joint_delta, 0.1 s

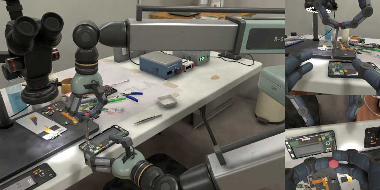R joints 4 94 258 0 -87 -31, 754 -213 122, 12 -1 -99, 88 47 10, 3, tips 0 -12 129, 12 7 130, -12 9 130. L joints -13 66 183 114 -48 -33, 725 -150 66, 57 -82 0, -82 -57 0, 70, tips 0 44 144, 12 -43 145, -12 -43 145. Torso joints 546. Camera 711 415 509, -17 -87 -46, -98 21 -3

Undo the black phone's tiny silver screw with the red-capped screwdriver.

R501499501498500161497t500508495i500494497m500492496 L500500500500500500499t500500500i500500500m500500500
